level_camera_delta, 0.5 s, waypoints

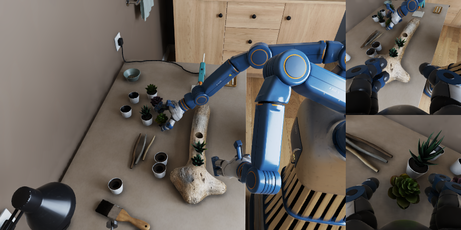R -97 975 989, -83 54 -10, -23 -18 96, 88, tips 0 -56 116, 15 54 118, -15 54 118. L 153 806 597, -27 60 75, 95 3 31, 56, tips 0 40 116, 16 -38 117, -15 -39 117. Camera 1027, -3 69 72, 100 5 0

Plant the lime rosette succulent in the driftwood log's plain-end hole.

R500502500500503500488t500509500i500492500m500492500 L500500500500500500501t500501500i499500500m500500500
